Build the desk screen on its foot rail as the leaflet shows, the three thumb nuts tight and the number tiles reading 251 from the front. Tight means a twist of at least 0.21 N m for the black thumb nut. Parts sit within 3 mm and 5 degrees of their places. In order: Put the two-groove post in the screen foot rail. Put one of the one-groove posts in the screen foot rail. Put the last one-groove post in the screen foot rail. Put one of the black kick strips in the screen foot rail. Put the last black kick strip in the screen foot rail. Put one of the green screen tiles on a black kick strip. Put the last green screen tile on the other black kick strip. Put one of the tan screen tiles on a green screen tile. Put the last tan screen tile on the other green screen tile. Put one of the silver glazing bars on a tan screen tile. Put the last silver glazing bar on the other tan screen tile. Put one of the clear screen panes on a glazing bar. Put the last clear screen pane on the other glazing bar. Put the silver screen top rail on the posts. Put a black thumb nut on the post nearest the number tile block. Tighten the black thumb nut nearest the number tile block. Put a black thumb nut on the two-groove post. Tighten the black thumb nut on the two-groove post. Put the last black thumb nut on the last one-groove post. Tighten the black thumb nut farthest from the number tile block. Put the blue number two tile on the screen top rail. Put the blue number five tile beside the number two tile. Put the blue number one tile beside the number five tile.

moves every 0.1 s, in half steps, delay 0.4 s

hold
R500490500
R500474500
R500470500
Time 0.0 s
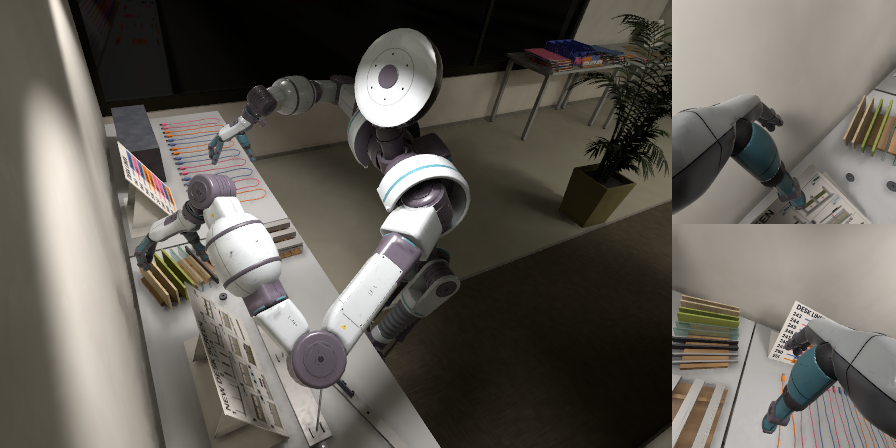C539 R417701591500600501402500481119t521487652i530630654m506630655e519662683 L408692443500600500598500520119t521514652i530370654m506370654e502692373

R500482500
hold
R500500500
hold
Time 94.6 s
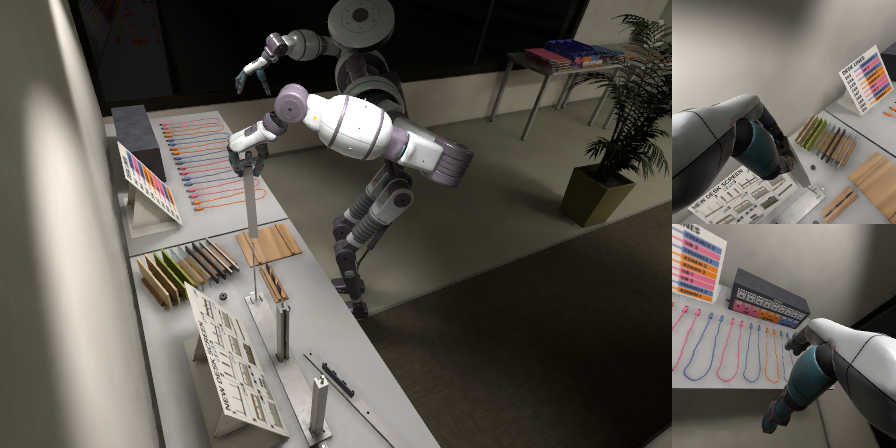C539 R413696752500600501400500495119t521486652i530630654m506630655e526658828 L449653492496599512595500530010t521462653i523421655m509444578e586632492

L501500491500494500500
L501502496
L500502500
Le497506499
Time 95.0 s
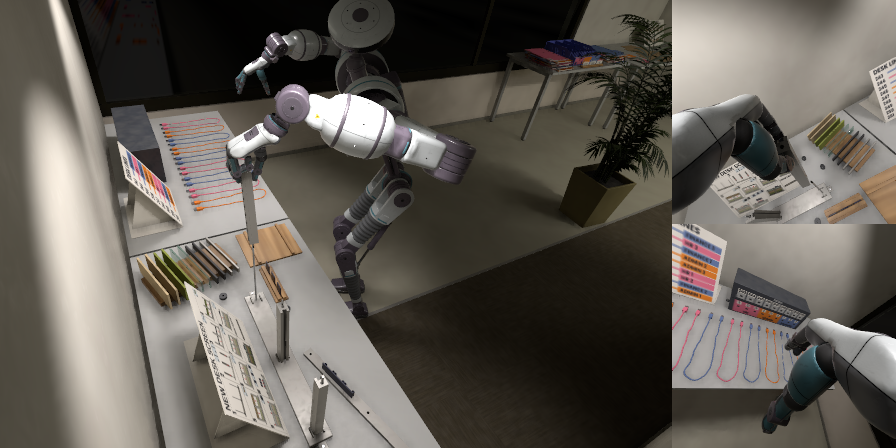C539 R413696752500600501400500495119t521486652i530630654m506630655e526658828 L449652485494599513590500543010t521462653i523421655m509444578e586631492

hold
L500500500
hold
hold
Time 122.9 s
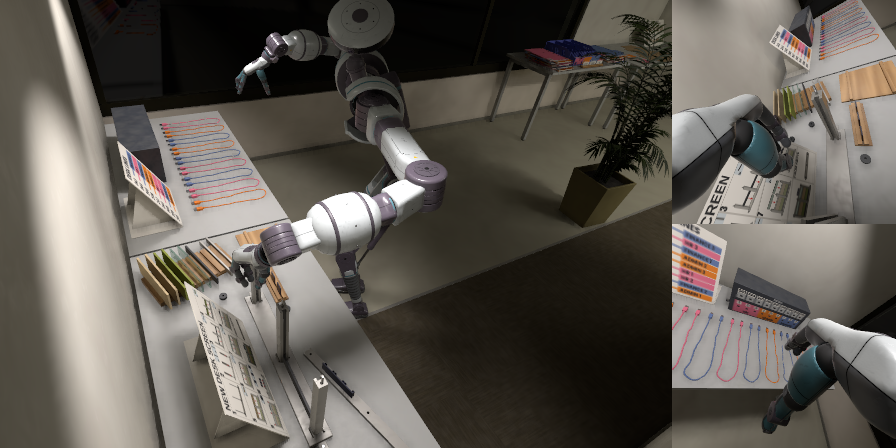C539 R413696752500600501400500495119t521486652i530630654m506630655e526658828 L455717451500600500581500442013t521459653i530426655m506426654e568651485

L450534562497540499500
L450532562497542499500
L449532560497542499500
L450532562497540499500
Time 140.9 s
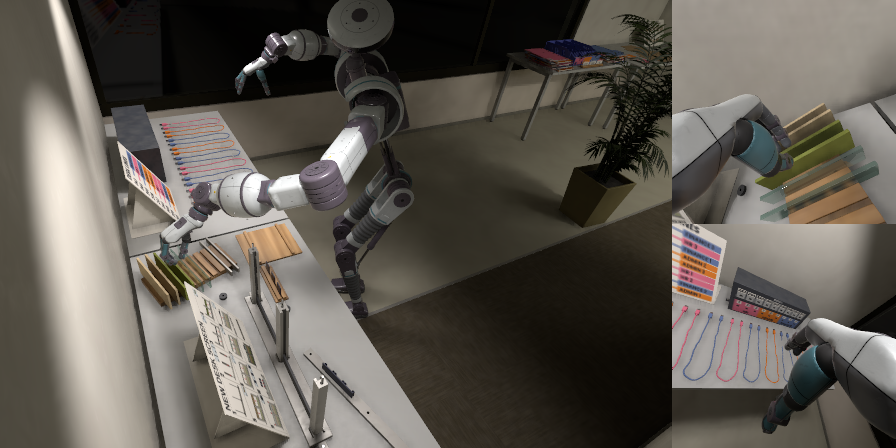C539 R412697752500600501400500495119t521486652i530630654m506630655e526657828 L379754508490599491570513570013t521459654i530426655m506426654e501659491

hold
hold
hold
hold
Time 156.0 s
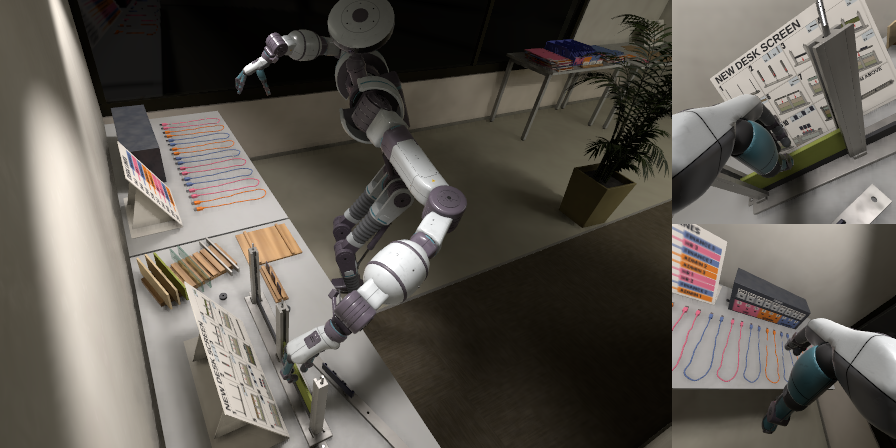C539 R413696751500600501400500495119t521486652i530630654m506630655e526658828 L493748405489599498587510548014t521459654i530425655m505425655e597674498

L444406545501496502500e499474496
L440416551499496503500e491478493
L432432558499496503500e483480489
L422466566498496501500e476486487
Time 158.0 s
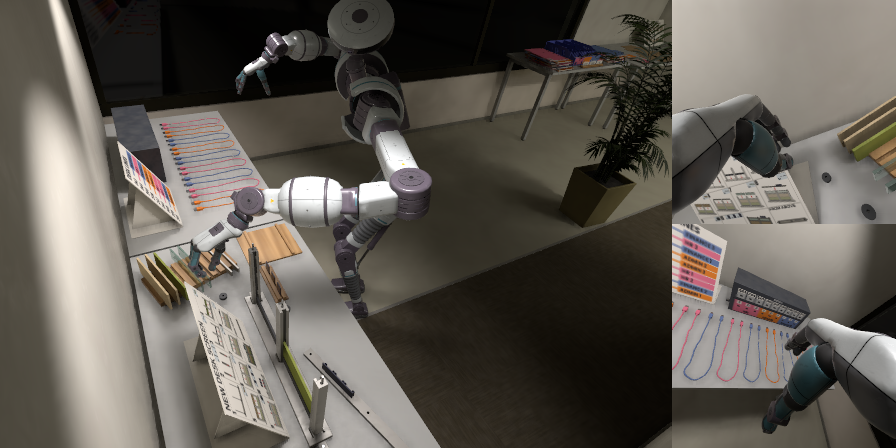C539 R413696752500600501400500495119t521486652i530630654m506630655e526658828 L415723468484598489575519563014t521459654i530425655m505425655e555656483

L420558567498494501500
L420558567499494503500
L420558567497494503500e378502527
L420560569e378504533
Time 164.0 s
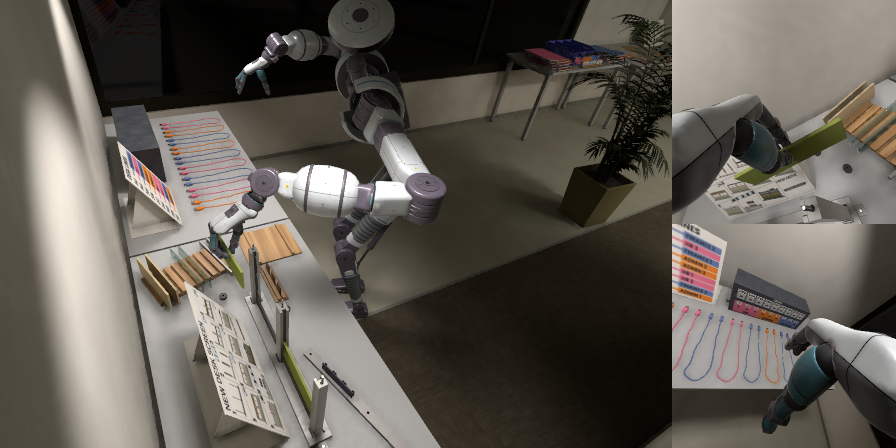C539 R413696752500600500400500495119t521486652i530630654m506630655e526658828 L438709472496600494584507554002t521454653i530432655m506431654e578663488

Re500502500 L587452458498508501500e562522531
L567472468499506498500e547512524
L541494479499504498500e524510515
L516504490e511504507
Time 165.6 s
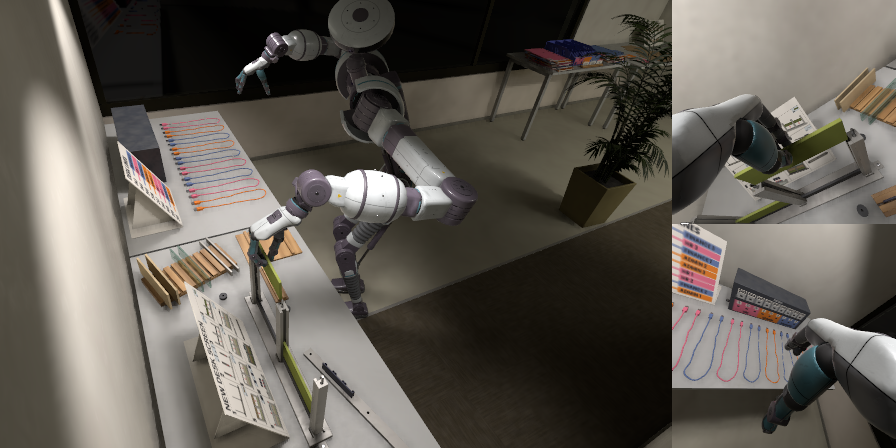C539 R413696752500600501400500495119t521486652i530630654m506630655e526657828 L465704459494600494588508548002t522454653i530432655m506431654e601671499

L504512494508500504500
hold
L499502498
hold
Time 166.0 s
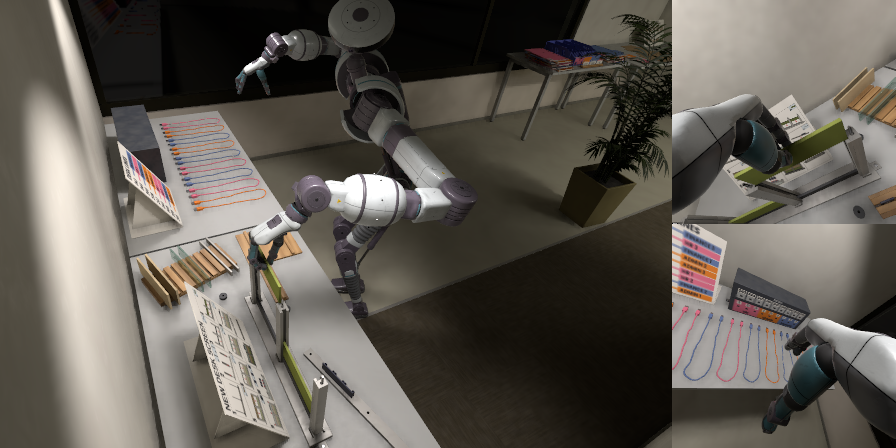C539 R413696752500600500400500495119t521486652i530630654m506630655e526657828 L465707459492600497587508548002t522454653i530432655m506431654e602672500

hold
hold
hold
L500546500e506508504
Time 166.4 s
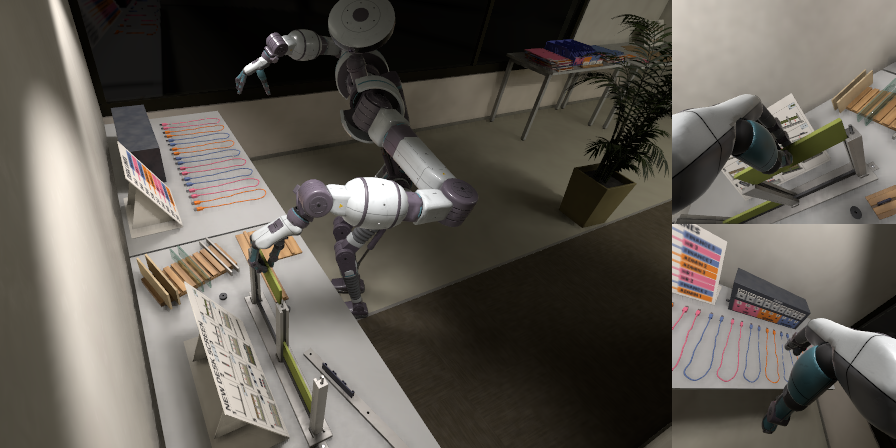C539 R413696752500600501400500495119t521486652i530630654m506630655e526657828 L465708459492600499587508548002t522454653i530432655m506431654e602672500

L500590500501500502500e507516508
L502620499e512518511
L500614500e505516507
L503622501e499518504
L501618502e494520502
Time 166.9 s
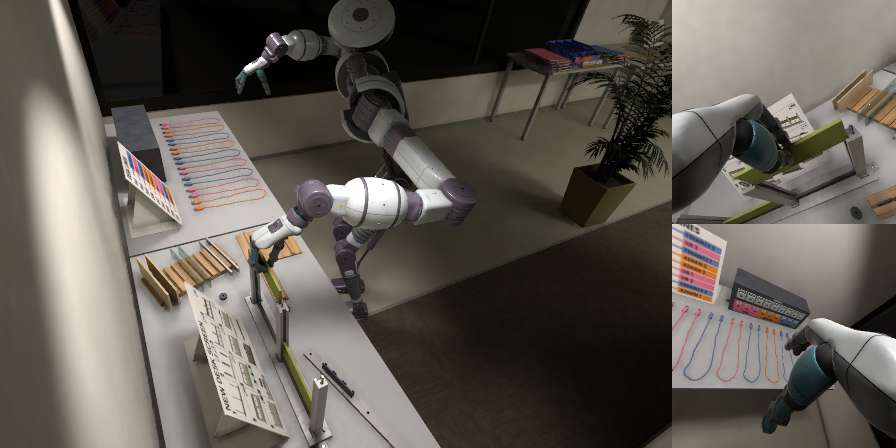C539 R413697752500600501400500496119t521486652i530630654m506630655e526659828 L465713459492600499587508548002t522454653i530432655m506431654e603674500

L502618499501502502500e492520501
L503612501e489520500
L502588499e491514499
L501560502500500500500e491514499
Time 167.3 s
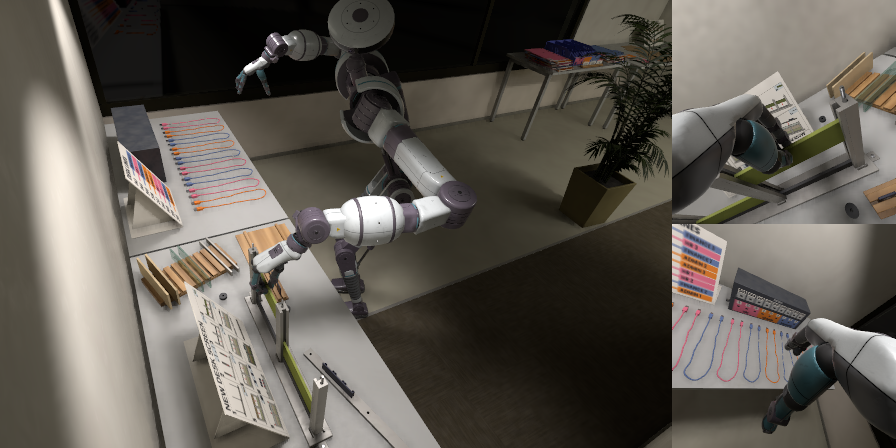C539 R413696752500600501400500495119t521486652i530630654m506630655e526658828 L465737459491600499587508548002t522454653i530432655m506431654e603677501

L500526500e496508499
L501508502e498506501
Le500498500
hold
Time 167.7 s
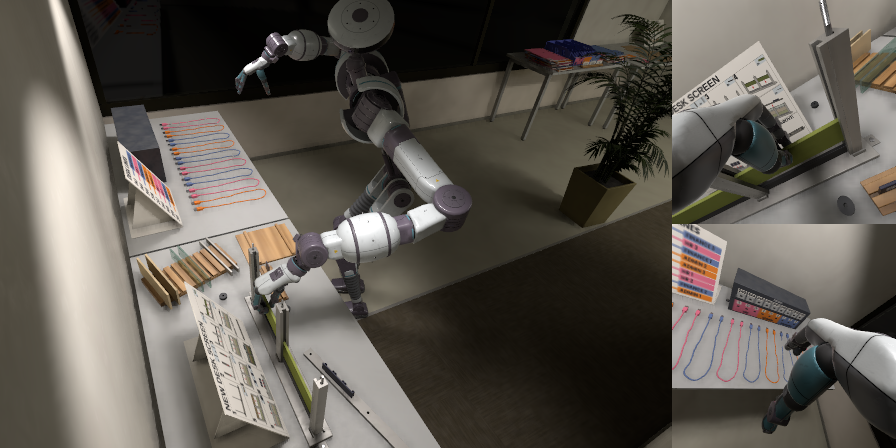C539 R413696752500600501400500495119t521486652i530630654m506630655e526658828 L465757459491600500588508547002t522454653i530432655m506431654e600680501

hold
Lt502490497i499506498m500502499
L500500500t500501500i500501500m500501500
Li500499500m500499500
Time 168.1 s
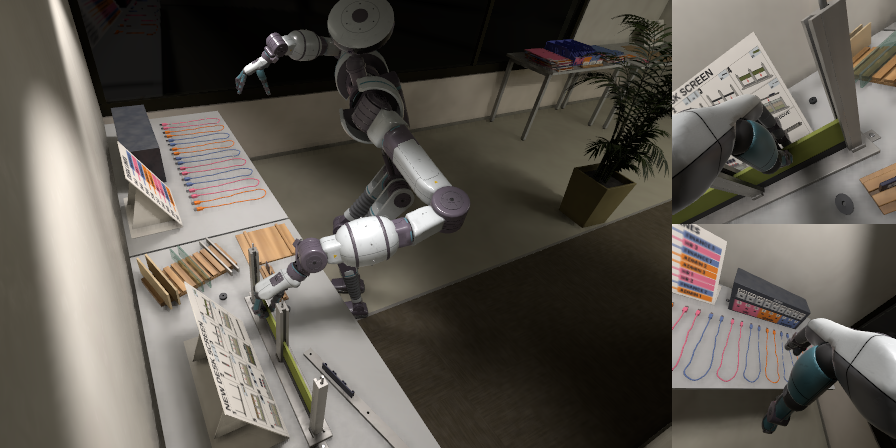C539 R413696752500600501400500495119t521486652i530630654m506630655e526657828 L465759459491600500588508547002t522454653i530432655m506431654e600680501

hold
Lt500500499i500499500m500499500
Lt500501500i500499500m500498500
Lt500504500i500495500m500495500
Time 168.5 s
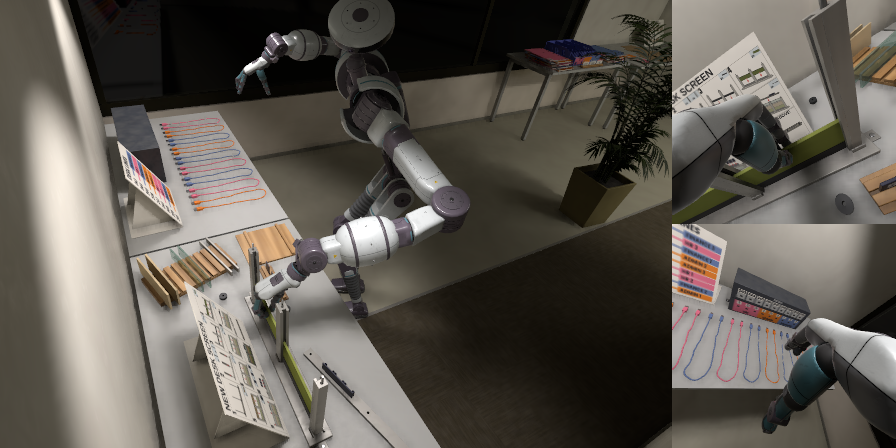C539 R413696752500600501400500495119t521486652i530630654m506630655e526658828 L465759459491600500588508547005t522456654i530431656m506430654e600680501

Lt500504500m500496500
Lt500502500m500498500
Li500499499
Lt500499500
hold
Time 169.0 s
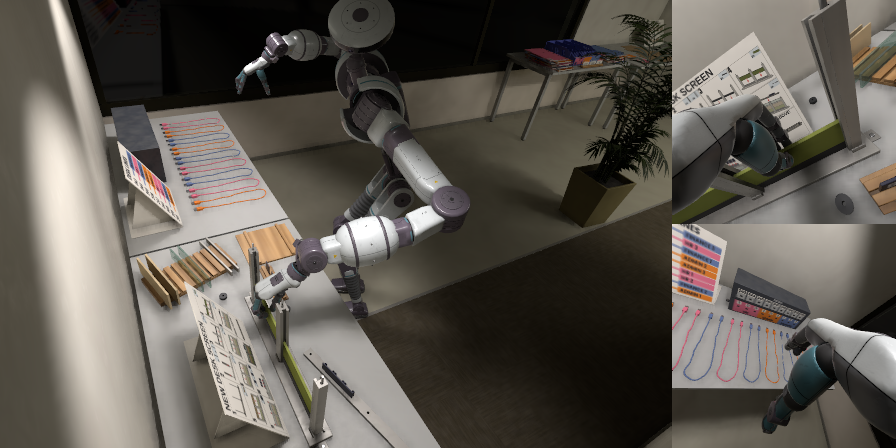C539 R413696752500600501400500495119t521486652i530630654m506630655e526658828 L465759459491600500588508547013t521459653i530426655m506425654e600680501

hold
L491460503i499500500
L477422508500498500500e493484492
L445412518500496500500e467488480
L420436524501492497500e439488466
L398450530501492496500e414482456
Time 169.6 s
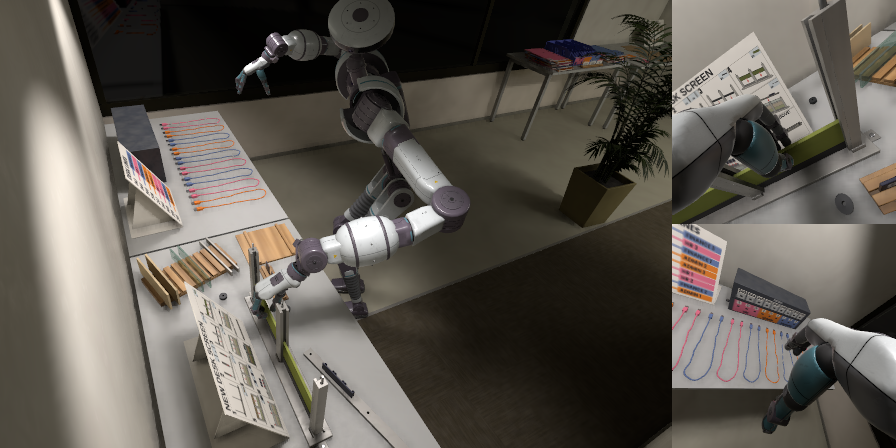C539 R413696752500600501400500495119t521486652i530630654m506630655e526658828 L465759459491600500588508547013t521459653i530425654m506425654e600679501

L394458531499492496500e405472455
L394462531499492498500e402468458
L397466532499490498500e397458460
L394482531499490498500e384434461
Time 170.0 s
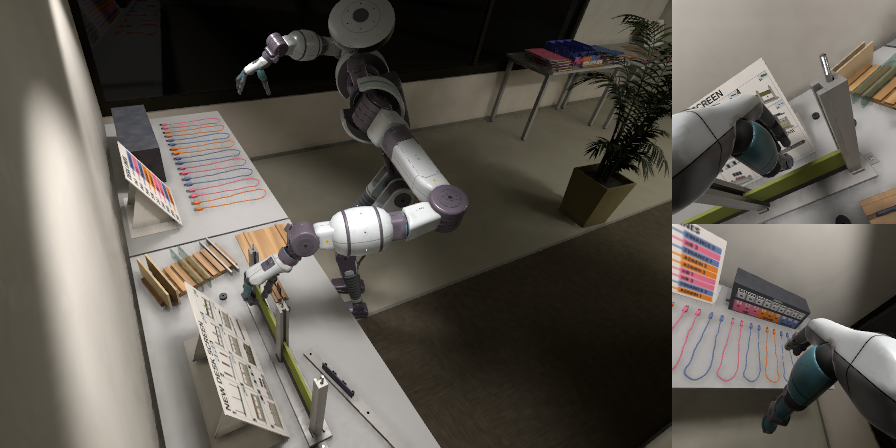C539 R413696752500600501400500496119t521486652i530630654m506630655e526658828 L454743463491600500586507551013t521459653i529425654m506425654e590676495

L393502534499492498500e375416464
L391520534501492497500e367420473
L392528536501492497500e365440484
L391526534499492498500
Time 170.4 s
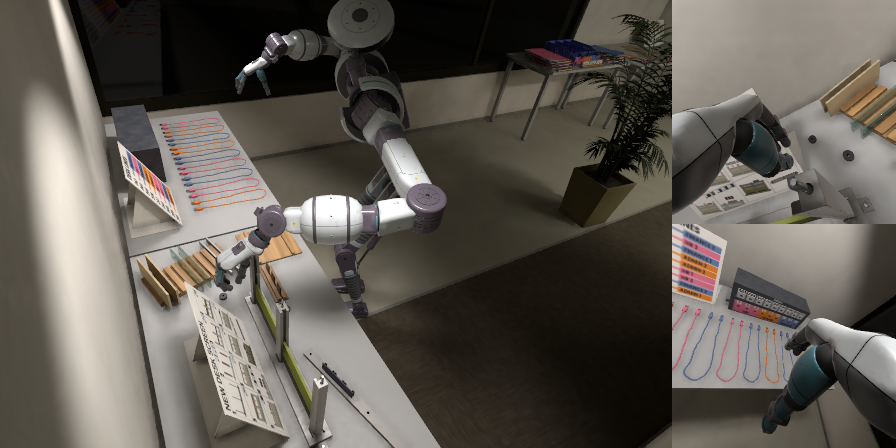C539 R413696752500600501400500495119t521486652i530630654m506630655e526658828 L433736469494600500583505556013t521459653i529425654m506425654e569667487

L395528533499492498500
L395526533499490498500
L393526534499490498500
L391526534499492498500
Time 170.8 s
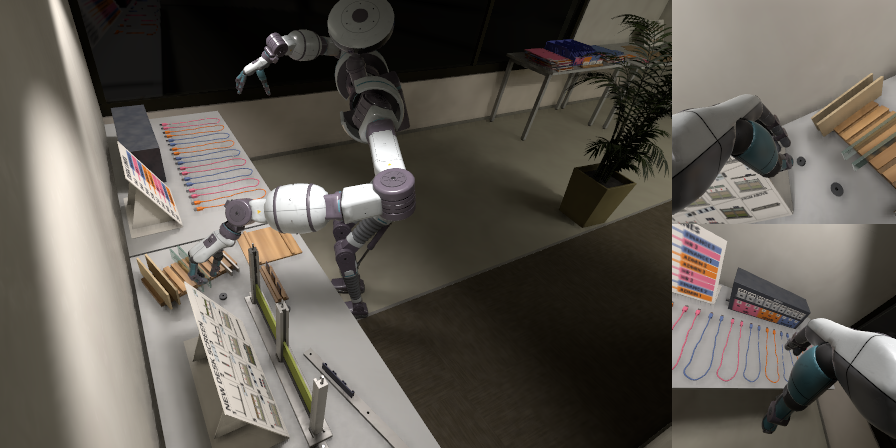C539 R413696752500600501400500495119t521486652i530630654m506630655e526657828 L411740475496600500580503561013t521459653i529425654m506425654e542654483

L392528532499492498500
L394526531500492500500
L398524530500492500500
L425518522498494501500
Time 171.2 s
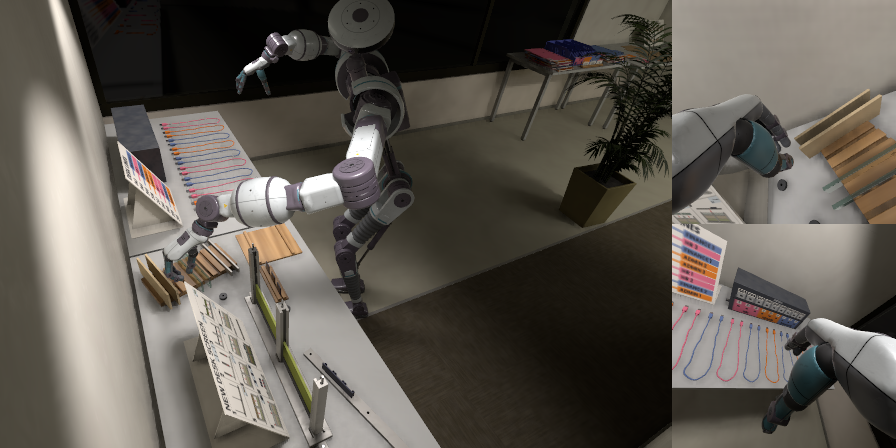C539 R413696752500600501400500495119t521486652i530630654m506630655e526657828 L389745482498600500576501565013t521459653i529425654m506425654e515650487

L454510514498496501500
L480504505
L492500501
hold
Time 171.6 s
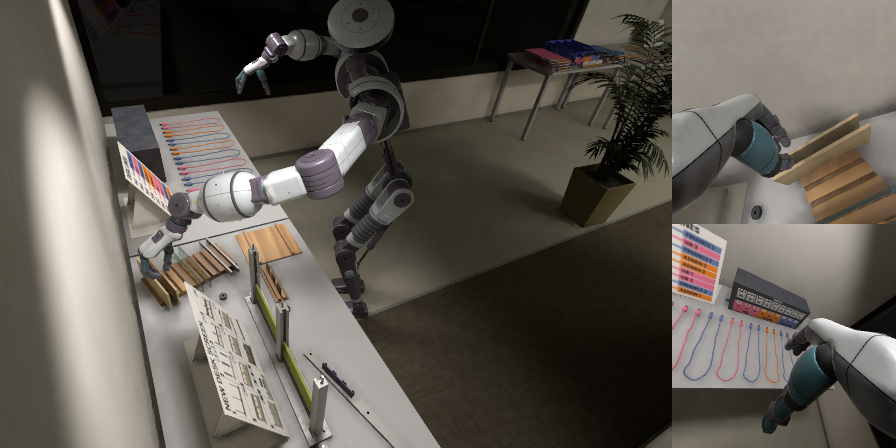C539 R413696752500600501400500495119t521486652i530630654m506630655e526658828 L369751488499600501572500569013t521459653i529425654m506425654e492651495

hold
hold
L497522499
L497544497
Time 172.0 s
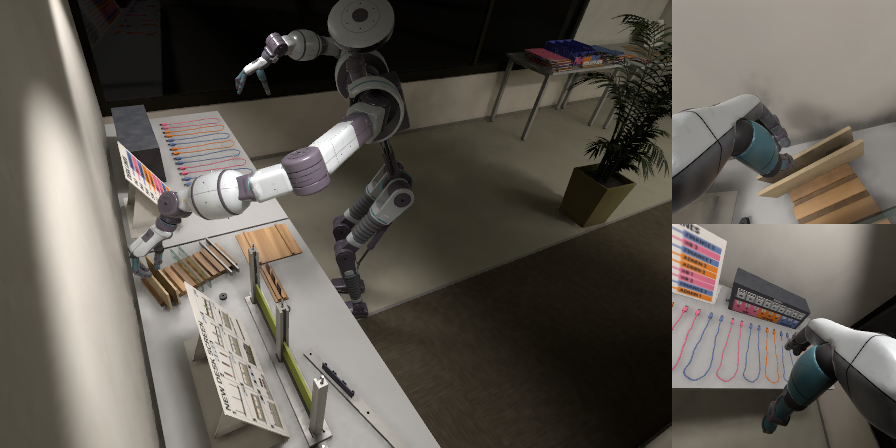C539 R413696752500600501400500495119t521486652i530630654m506630655e526658828 L364752489499600501571500570013t521459653i529425654m506425654e489651496

L499554498e478518510
L499546498500498500500e484508510
L498532501e484510508
L500520500
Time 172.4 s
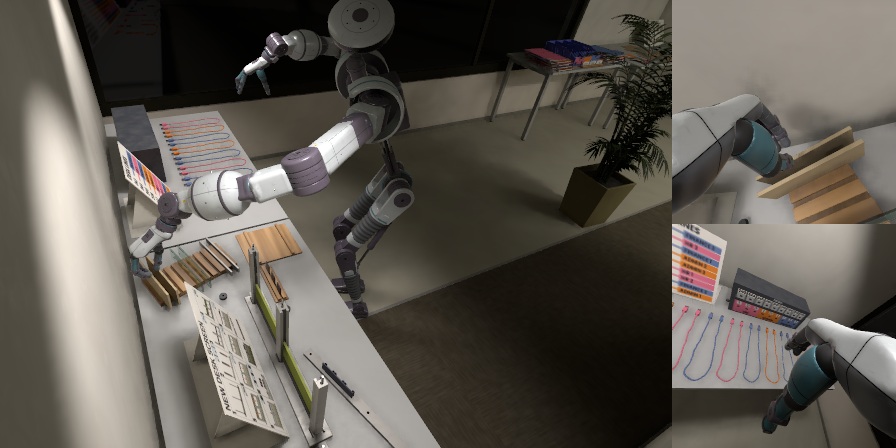C539 R413696752500600501400500495119t521486652i530630654m506630655e526658828 L364755489499600500571501570013t521459653i529425654m506425654e488653497

L503512501
L500502500
hold
hold
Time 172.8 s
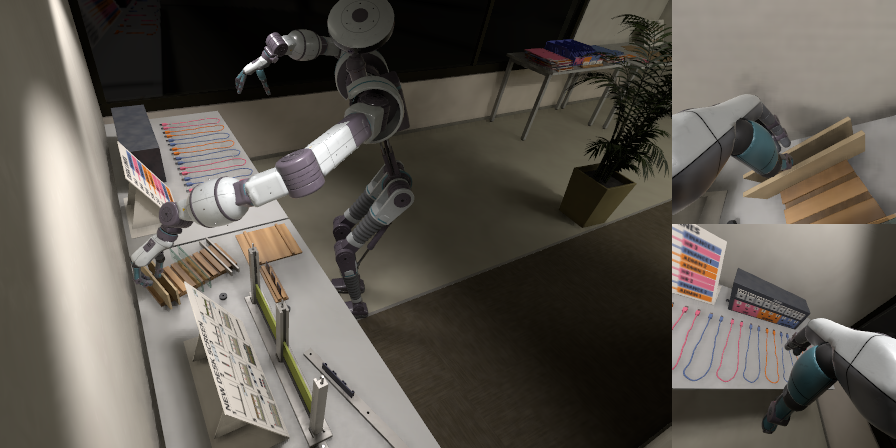C539 R413697752500600501400500495119t521486652i530630654m506630655e526659828 L364763489499600500571500571013t521459653i529425654m506425654e485655499

hold
Lt500496500i500503500m500503500
Lt500494500i500504500m500505500
Li500505500m500505500
Lt500495500i500505500m500505500
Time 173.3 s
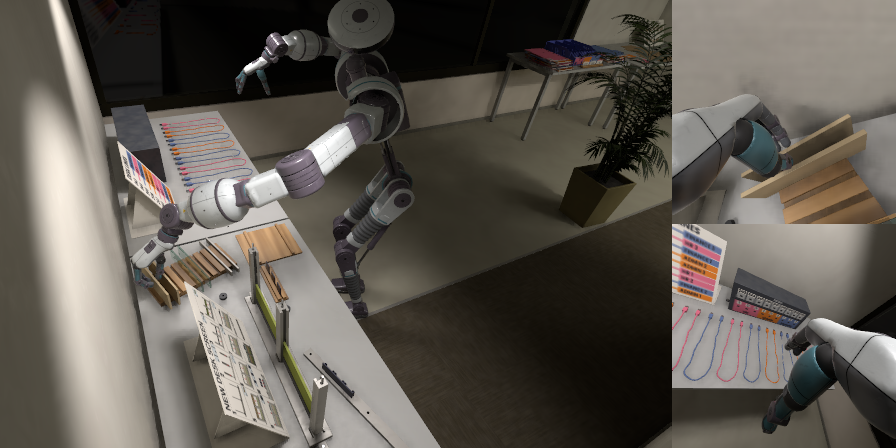C539 R413696752500600501400500495119t521486652i530630654m506630655e526659828 L364763489499600500571501571013t521459653i529425654m506425654e485655499

Lt500500499i500503500m500500499
Lt501492497i500503498m500502498
Lt501485495i500506497m500504498
Lt502480493i500510496m500506498
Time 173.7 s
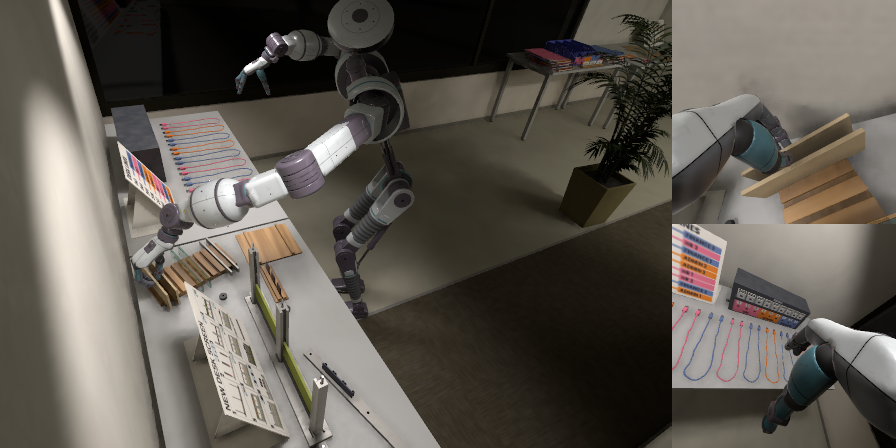C539 R413696752500600501400500495119t521486652i530630654m506630655e526659828 L364763489499600500571501571005t521455654i529429655m506429655e485655499

Lt502482494
hold
hold
L500484500
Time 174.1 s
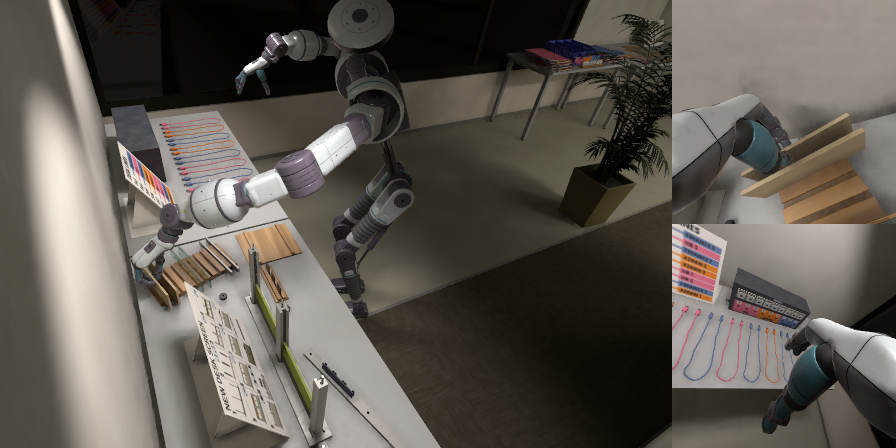C539 R413696752500600501400500495119t521486652i530630654m506630655e526659828 L364763489499600500571501571003t521453653i530430654m506430654e485655499

L502464499
L512430492500502500500
L526404482e552464473
L539390473500502500500e565462468
L550394467499504498500e573468468
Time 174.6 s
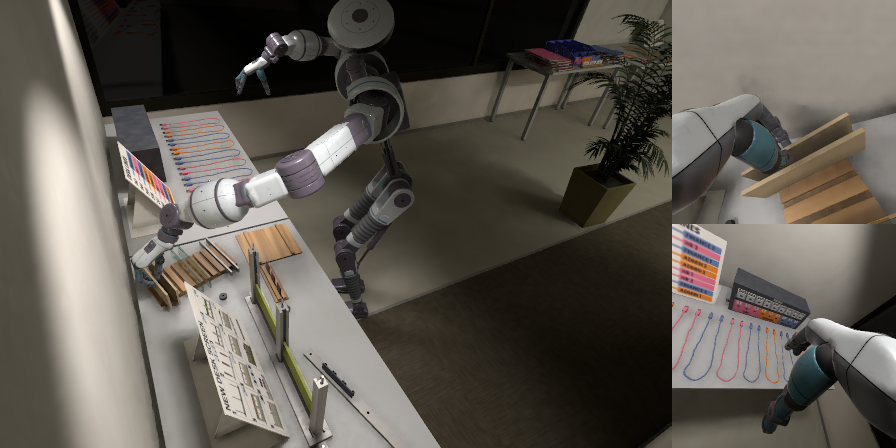C539 R413696752500600501400500495119t521486652i530630654m506630655e526659828 L364762489499600500571501571002t522453653i530430654m506430654e486654498

L555400463e582476469
L557400463501504497500e581484471
L554396462502504499500e584488474
L559402462501504497500e579494478
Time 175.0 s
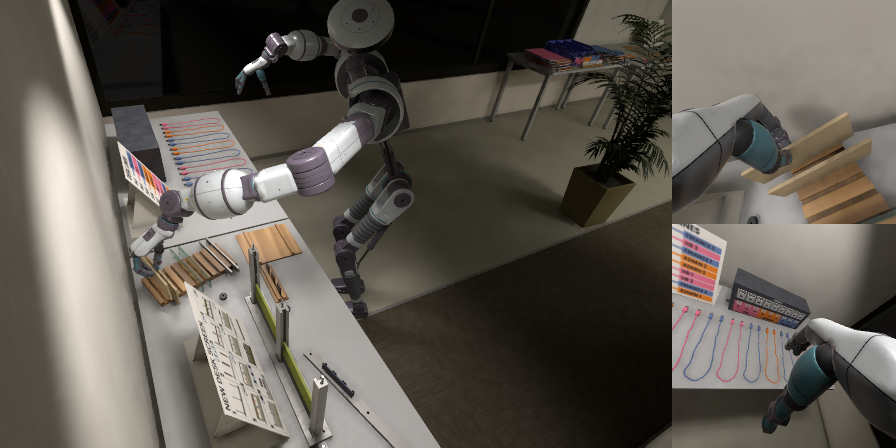C539 R413696752500600500400500495119t521486652i530630654m506630655e526658828 L369743485499600500572501570002t522453653i530430654m506430654e499648492

L556398461499504498500e574496482
L557398463
L556400461499504498500
L560406460
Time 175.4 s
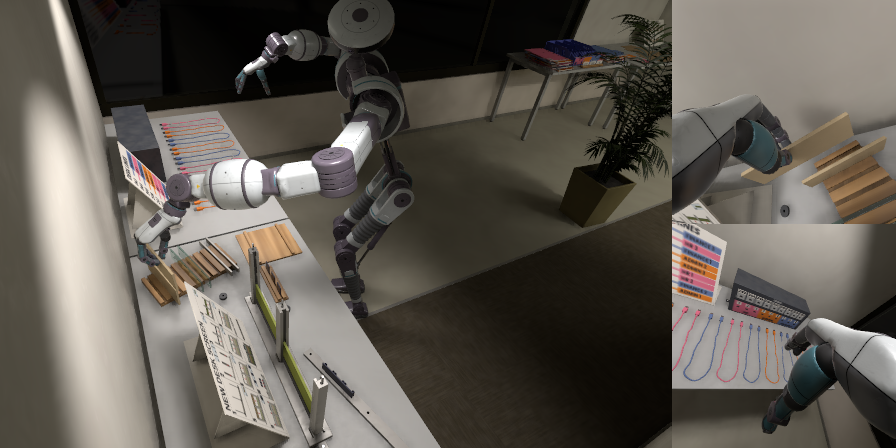C539 R413697752500600500400500495119t521486652i530630654m506630655e526658828 L380724478499600500574501568002t522453653i530430654m506430654e516645487

L570422452499504498500
L582442443499506498500
L592466436499506498500
L597484433501506497500
